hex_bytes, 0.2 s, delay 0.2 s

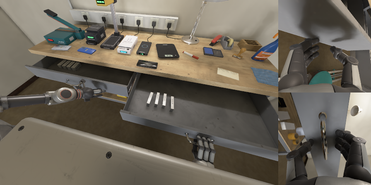R 313 539 83, 26 0 97, 0 -100 0, 59, tips 0 -39 145, 23 37 147, 0 38 147, -23 37 147. L -281 556 417, 54 62 57, 82 -55 -17, 29, tips 0 24 145, 23 -23 147, 0 -23 147, -23 -23 147. Camera 590, 0 80 59, 100 0 0

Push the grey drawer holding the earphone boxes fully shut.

8008008008008008008618008008008008008008008008008008008008037FC80B8097FC7FBC29800800800800800800800800800800800800
